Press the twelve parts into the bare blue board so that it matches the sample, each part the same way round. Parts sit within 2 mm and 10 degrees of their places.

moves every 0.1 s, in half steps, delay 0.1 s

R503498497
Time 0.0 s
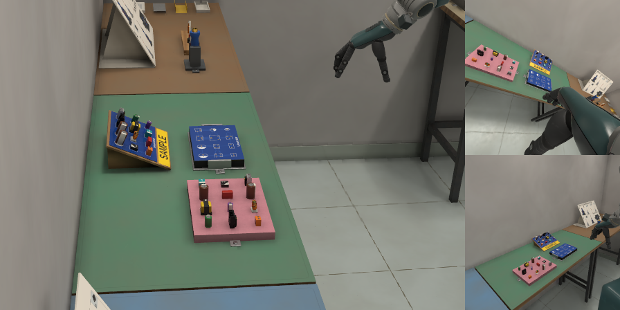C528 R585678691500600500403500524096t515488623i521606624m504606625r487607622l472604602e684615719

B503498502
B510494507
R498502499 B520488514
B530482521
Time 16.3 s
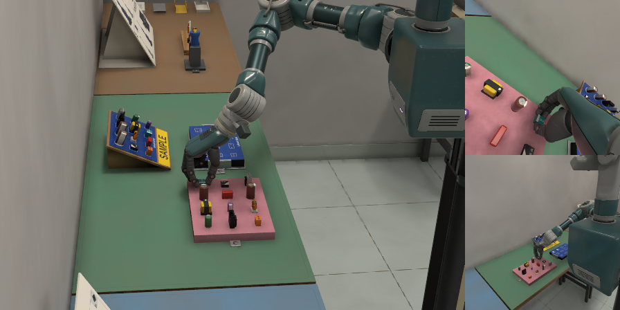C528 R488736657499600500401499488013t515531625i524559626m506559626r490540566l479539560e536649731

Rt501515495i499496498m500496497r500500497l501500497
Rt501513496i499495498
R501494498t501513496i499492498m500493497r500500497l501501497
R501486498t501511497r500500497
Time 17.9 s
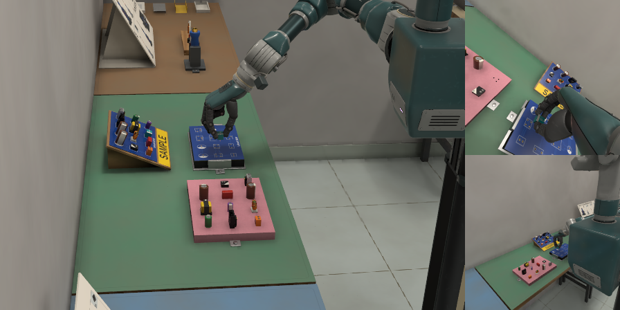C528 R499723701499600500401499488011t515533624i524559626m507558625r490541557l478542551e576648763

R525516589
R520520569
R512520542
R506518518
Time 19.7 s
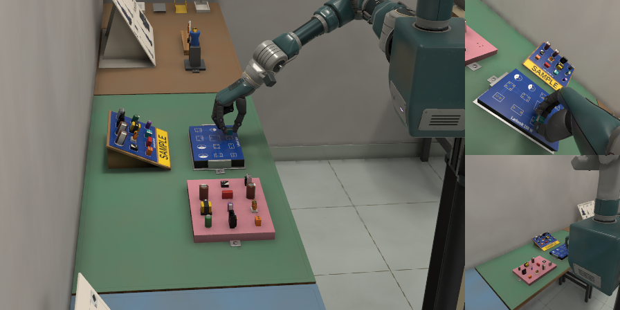C528 R505732725498600499401498485011t515533624i524559626m506558626r490542556l478542551e595651768

R503506497
R504508498t502511497i499493498m500496498
R504508498t502512497m500495498
Rt502513496i499492497
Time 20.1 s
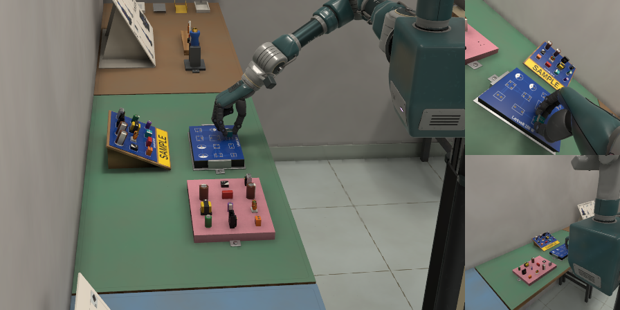C528 R505733725498600499401498485010t516533624i524559626m506558626r490543556l478542551e594651768

R503506500500500500500i498492497
hold
hold
R503508497t502515495i498491497m500493497
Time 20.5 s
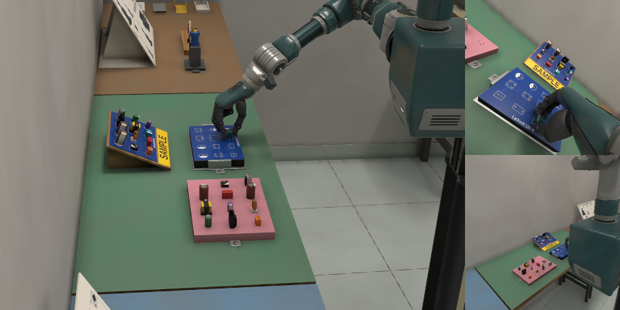C528 R504734725498600499401498484010t516533624i524558626m506558626r490543556l478542551e594651768

R504510498t503521493i498488496m500491496
R503512500t503522492i498488495
R503512500m499491496
hold
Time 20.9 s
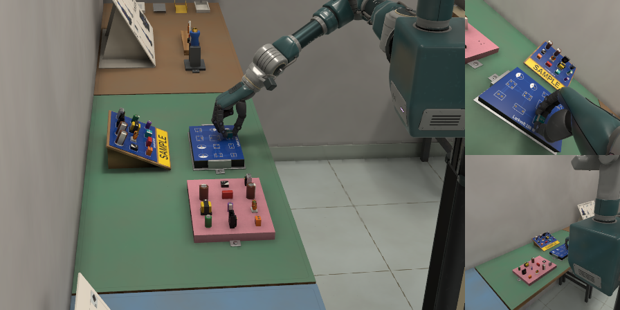C528 R505734725498600499401498484010t516533624i524558626m507558625r490543556l478542551e594652768

R503510500
hold
hold
R503504500t502516495i498491497m500493497
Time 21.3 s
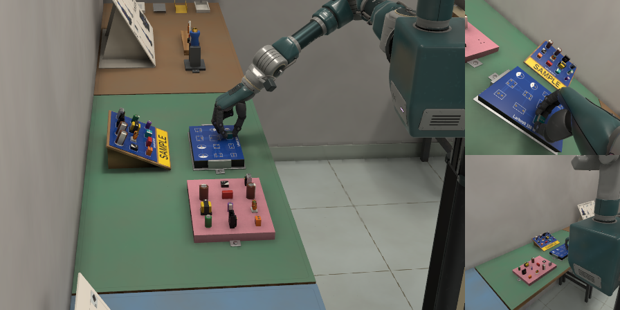C528 R505735725498600499401498484010t516533624i524558625m506558625r490543556l478542551e594652768

R503502500t501506498i499497499m500498499
Rt500499500i500501500m500501500
R504500498t500499500i500501500
R503498497t500498500i500502500m500502500
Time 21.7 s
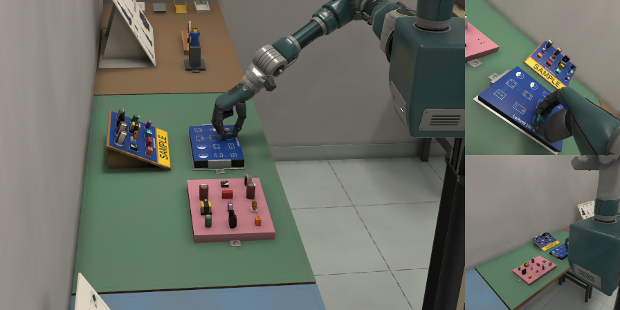C528 R505735725498600499401498484012t516532624i524559626m506559625r490543556l478542551e594652768

R503496497t500498500i500502500m500502500
R503492497t500496500i500503500m500504500
R502486494t500498500m500503500
R502474478i500503500m500503500r500498502l500499501
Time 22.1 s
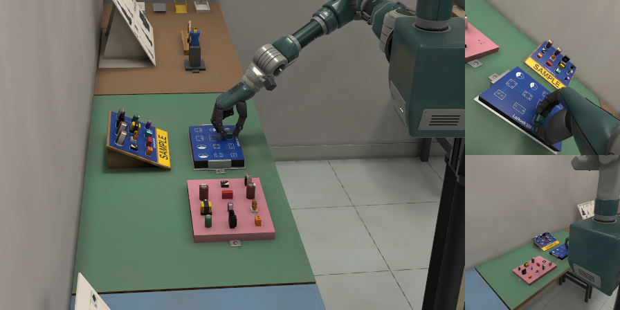C528 R505734725498600499401498485019t515529624i524562626m506563625r490543556l478542551e594652768

R502464457m500502500r500498506l501498505
R502462426r500499505l500499504
R503466400m500501500r500500503l501499506
R504478383501502498500r500500505
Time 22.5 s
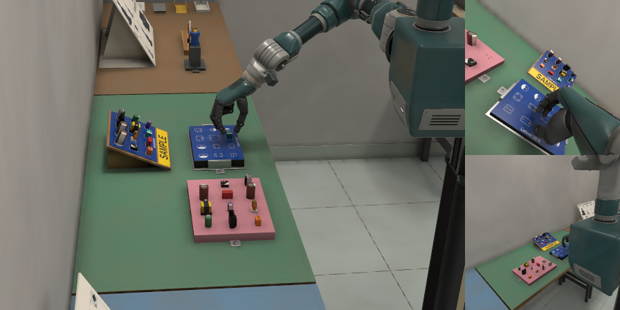C528 R505727713498600499401498485021t515528624i524565626m506565625r490541561l478540555e592651768

R503490378r500499505l501499504
R503498375r500499503l500500502e390496460
R503500375502502501500r500500502e383494446
R503498375l500500501
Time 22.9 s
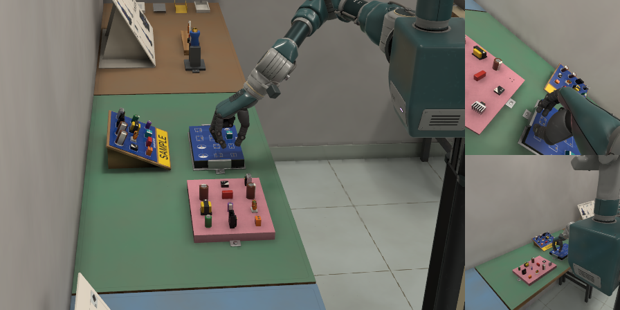C528 R505725687499600499401499486022t515528624i524565626m506565625r490540565l479539559e571650761

R505498376501502498500
R505498376
R503500375e402510402
R502504376e411508391
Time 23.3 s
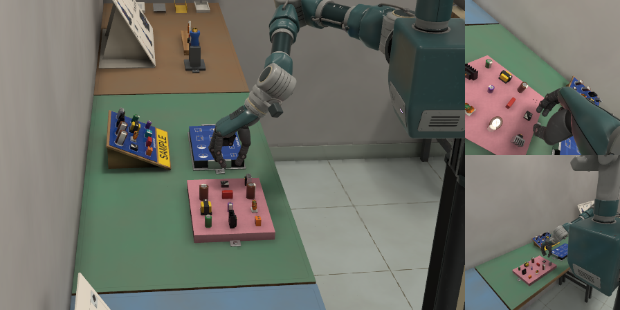C528 R506725660499600500401499487022t515528624i524565626m506565625r490540566l479539560e546651744

R504508380
R504512396500502500500
R502516416
R501518446502500501500
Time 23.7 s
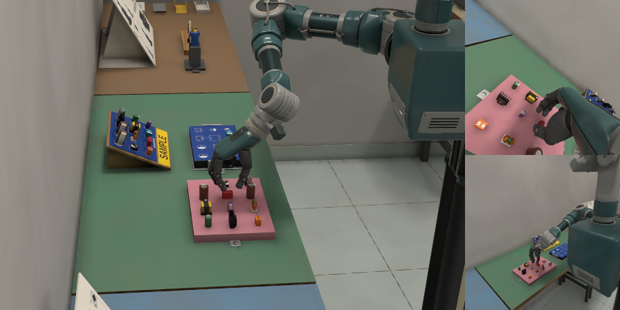C528 R506727635500600500401500488022t515528624i524565626m506565625r490540566l479539560e530654721

R502518473
R502512491500500500500
R503506497
hold
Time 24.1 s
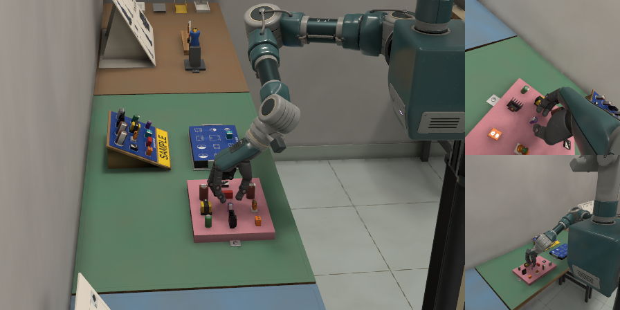C528 R506731630500600500401500488022t515528624i524565626m506565625r490540566l479539560e526657713

hold
hold
R503504497
R504508495
R504512495
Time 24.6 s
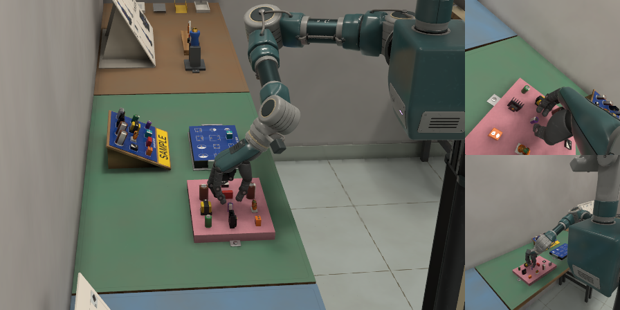C528 R506731630500600500401500488022t515528624i524565626m506565625r490540566l479539560e526657713

R503516497499500502500
R503518497
R501516498t500502500i499496500m500497500
R501510498t500505500i499494500m500495500
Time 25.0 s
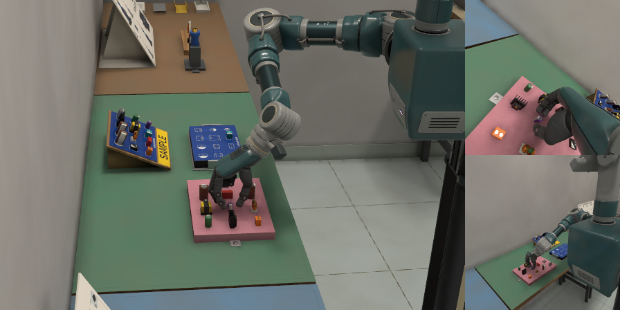C528 R506735629499600500401499488022t515528624i524565626m506565625r490540566l479539560e526660712

Ri500494500m500495500
Rt499504500i500494500m500495500
Rt499504500i500494500m500495500
Rt500504500i500494500m500495500
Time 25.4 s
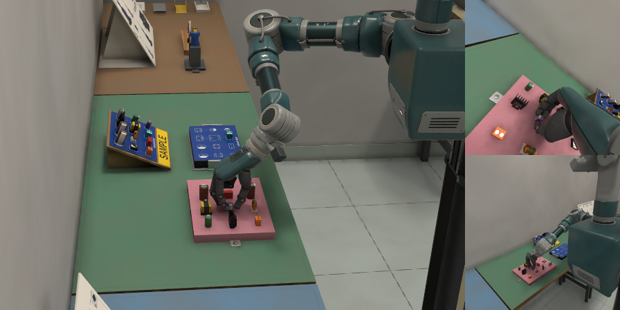C528 R506736629499600500401499488010t515533624i524557626m506559625r490540566l479539560e526661712

Rt500504500i500494500m500494500
Rt500503499i500498499m500498499
Rt501507498i499497498m500497498r500500498l500500498
Rt501512496i498495497m499495497r500500497l501500497
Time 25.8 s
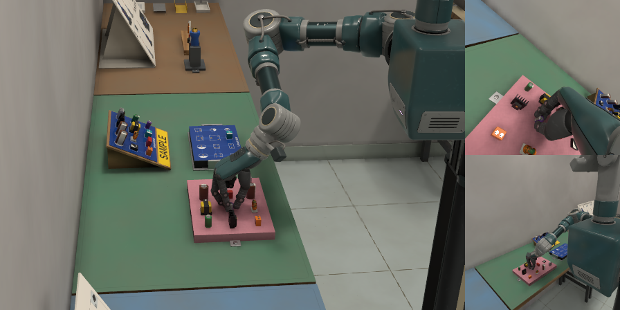C528 R506736629499600500401499488005t515534625i524553626m507557626r490540566l479539560e526661712

Ri499498498
Rt502509497i500500499m500497498r500500497l501501497
R503496500i500500498r500500497
R503488500l500500498
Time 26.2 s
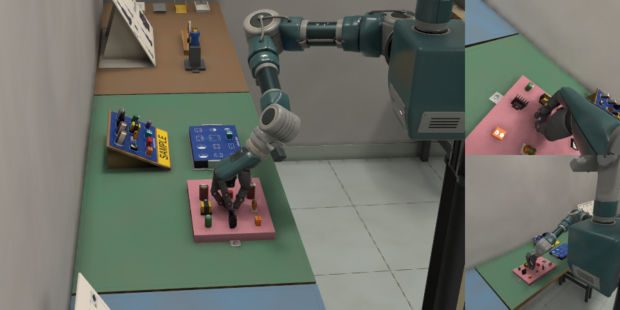C528 R506736629499600500401499488004t514535624i524552626m506556625r490540562l479540556e526661712

R502474501500502500500i499497498r500500497l500500498
R502462507500508500500
R501454524500522500500t500506498m499495498r500501497l500501498
R501454543500536500500
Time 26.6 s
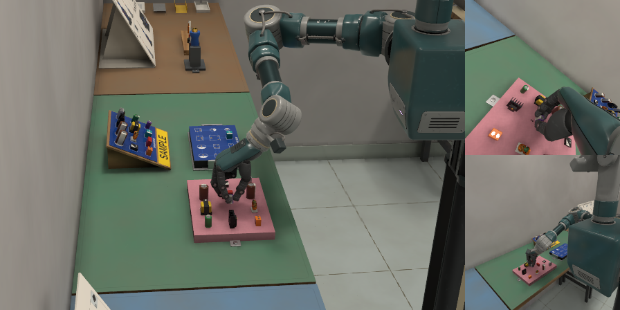C528 R506730631499600499400499492004t516536624i524554626m507557625r490540559l479540554e526658713

R500464560500550500500t500507498i499495498r500501498l500501498
R499476570501560498500t501509498m500495498r500501498
R498486577501566498500t501511497i498495498m500494498
R499494580502568501500r499501499l500501499
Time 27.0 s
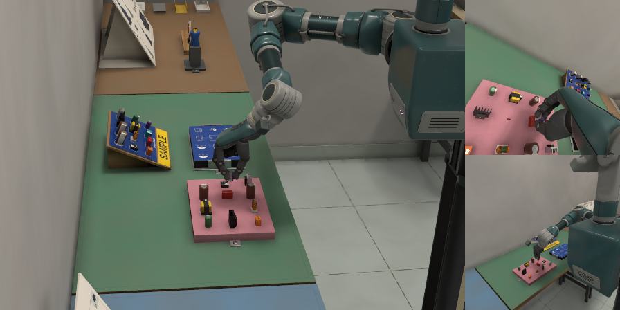C528 R506723645500600499405500531004t515536624i524553625m506557625r490541557l478541552e528655718

R500500578502568501500t501511496i498494498m500493497r499501499e510498522
R500502578501568498500r500502499e507470519
R499500580501568498500e504450514
R500500581503568500500
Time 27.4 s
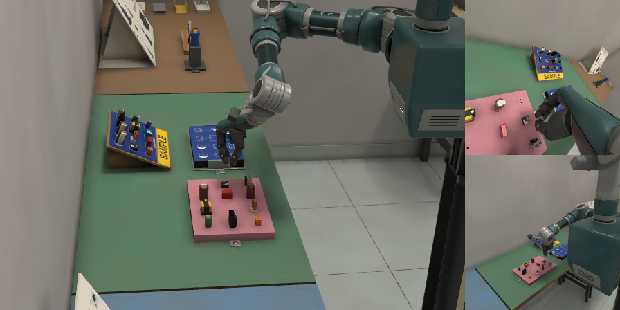C528 R505723660500600499427500569003t515536624i523553626m506557626r490543556l478542551e530653723

R499498580502568501500
R500500581500568500500
R500500581501568498500
R500498578501568498500
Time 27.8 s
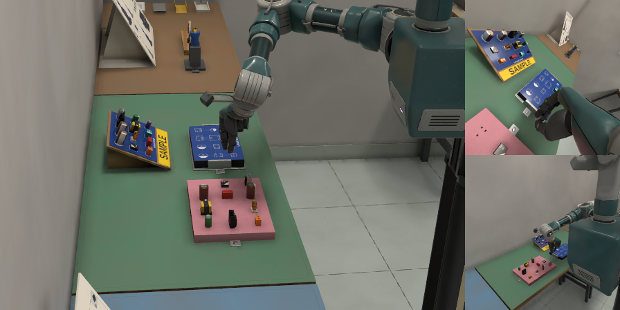C528 R505723678499600499470500596003t515536624i523553626m507557626r490543556l478542551e534651729

R498498577502568501500
R498498577502568501500
R500500578500566500500
R500498578500566500500
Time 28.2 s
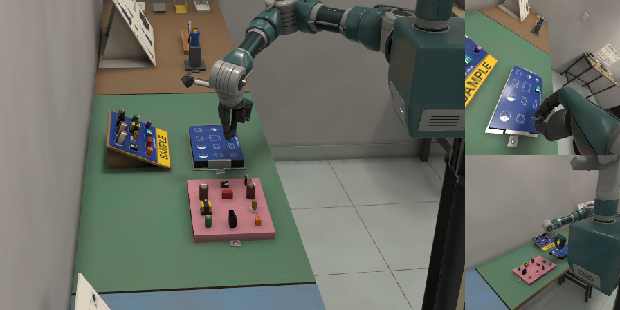C528 R504723698500600500528500596003t515536624i523553626m507557626r490543556l478542551e540653737

R500498578500566500500
R500498578500566500500
R499500580500568500500
R499500580502568501500
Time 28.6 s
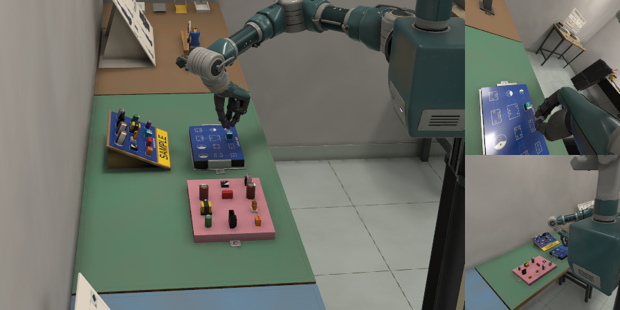C528 R504723715500600500571500571003t515536624i523553626m507557626r490543556l478542551e547654744

R500502578502566501500
R501506574500562500500
R500512562500554500500
R500518550502542501500
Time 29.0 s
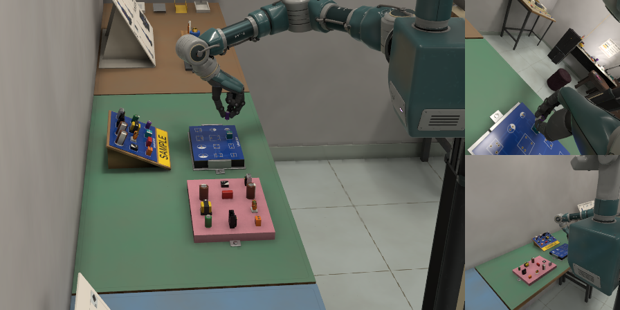C528 R503723730500600500594500534003t515536624i523553626m507557626r490543556l478542551e552656749

R501518530502526501500e488466495
R501514511500514500500e485452490
R500506503t500511497m499492497
R503506500
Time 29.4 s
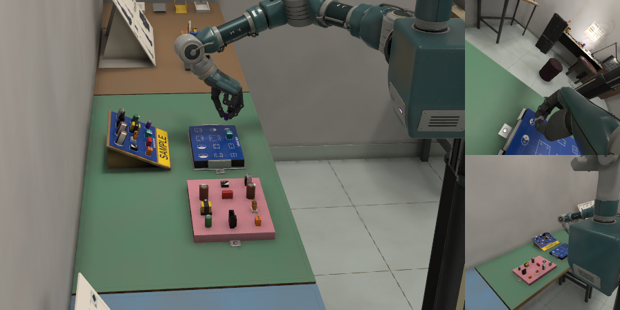C528 R502727738500600500599500512003t515536624i523553626m507557626r490543556l478542551e551651749

R503504500
hold
hold
hold
hold
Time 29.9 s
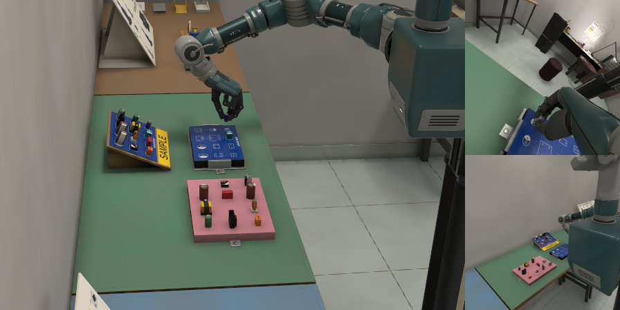C528 R502728738500600500599500512003t515536624i523553626m506556626r490543556l478542551e551651749

R504504498500494500500
R505508497500488500500
R505510497500486500500
R504510495500490500500
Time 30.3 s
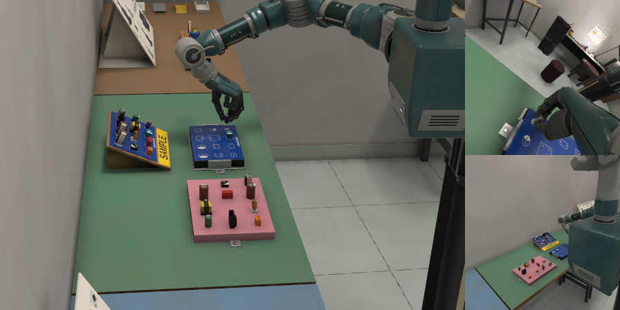C528 R503730738500600500598500518003t515536624i523553626m506556626r490543556l478542551e551651749

R503510497502494501500
R503510497
R504508498
R504506498
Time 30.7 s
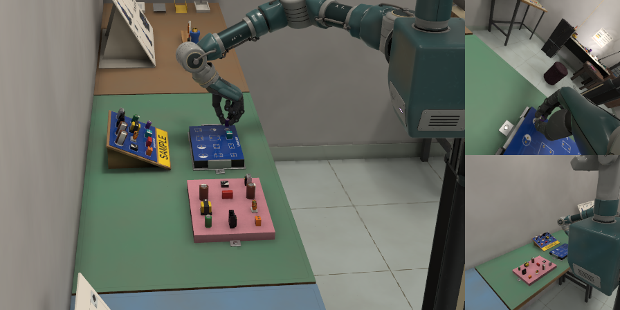C528 R503732738500600501598500522003t515536624i523553626m506556626r490543556l478542551e551652748

R501506498
R501506498
Rt500511496i499495498m500493496
hold
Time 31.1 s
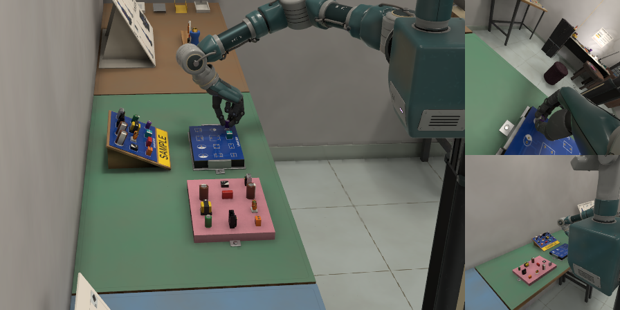C528 R503733738500600501598500522003t515536624i523553626m506556626r490543556l478542551e551653748

hold
R503508497t500516494i499494497m499491495
R503510497t500517494i499493497m499490495
R501512498
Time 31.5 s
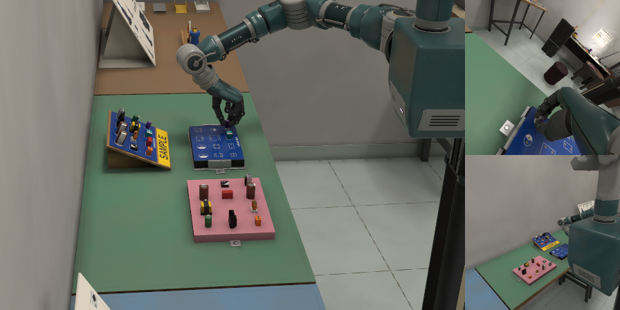C528 R503734738499600501598500522002t515537624i524552625m506556625r490543556l478542551e550653748

R503514500i498494498
hold
hold
R503510500t500515495i499496498m500491496
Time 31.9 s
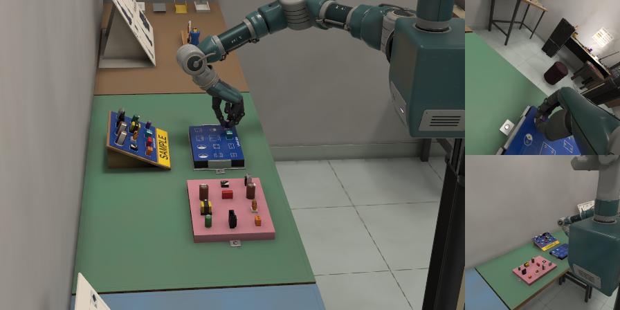C528 R503734738499600501598500522001t514537624i524551625m505556624r490543556l478542551e550653748

R504506498t500514496m500492497
R504504498t500513496i499497499
R504502498t500512496
hold
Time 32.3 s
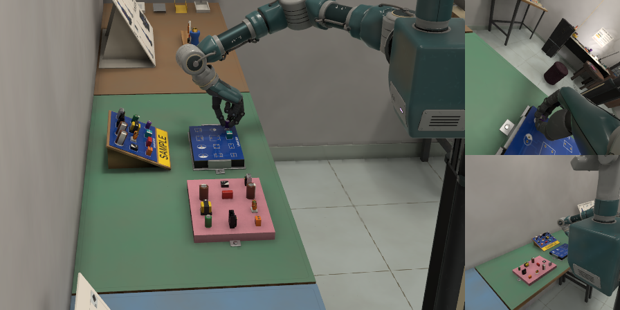C528 R503734738499600501598500522002t514537624i524552625m505556625r490543556l478542551e550653748

R504502498t500511496
hold
hold
R503494500
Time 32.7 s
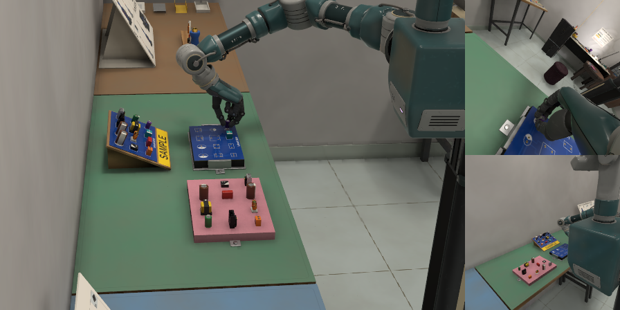C528 R503733738499600501598500522002t514537624i524552625m505557625r490543556l478542551e550653748

R503484500
R504480498
R503482497
hold
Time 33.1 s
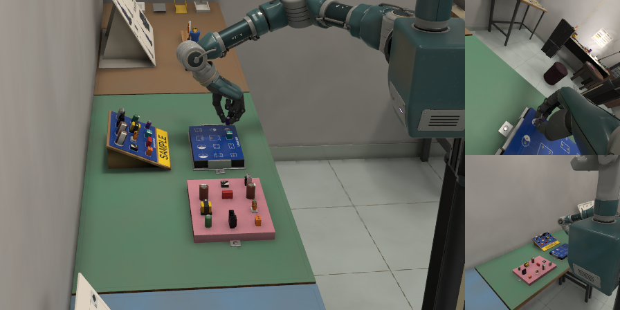C528 R503731738500600501598500522002t514537624i524552625m505557625r490543556l478542551e551652749

R501496498t500510497
hold
hold
hold
